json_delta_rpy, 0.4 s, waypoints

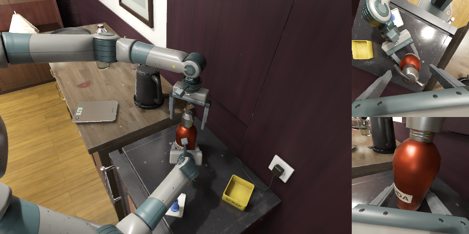R 726 -17 51, 45 73 -51, 85 -53 0, 89. L 722 -21 220, 0 0 -100, -60 80 0, 128. Base. Camera 327 -573 855, 38 63 -68, 87 -49 4

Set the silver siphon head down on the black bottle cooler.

{"right": {"position": {"x": 0.0, "y": 0.3, "z": 0.0}, "rotation": {"roll": -0.1, "pitch": 0.1, "yaw": 0.0}, "grip": 0.62}, "left": {"position": {"x": 0.5, "y": -0.1, "z": 0.2}, "rotation": {"roll": -0.4, "pitch": 0.1, "yaw": 0.0}, "grip": 0.62}, "base": {"forward": -0.1, "left": 0.0, "turn_left": 0.0}}
